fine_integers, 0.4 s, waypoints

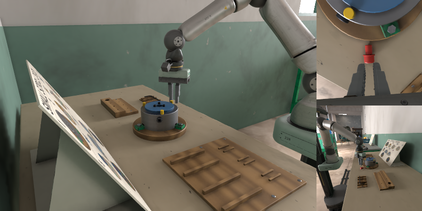R 439 -322 66, 0 0 -100, 65 -76 0, 12. Camera 905 367 348, -47 -82 -35, -86 50 -2
43868,-32191,6603,29407,10944,-58,1229

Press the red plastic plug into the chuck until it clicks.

43946,-32027,5703,29560,10708,38,1229
